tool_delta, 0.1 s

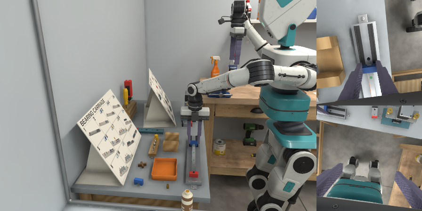R 398 236 1327, 0 100 0, 10 0 100, 128. L 162 576 1071, 0 100 0, 99 0 -13, 33. Base. Camera 623, -1 34 94, 100 2 0

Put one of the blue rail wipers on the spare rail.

R500500500 L467500501500500500490 B500500500
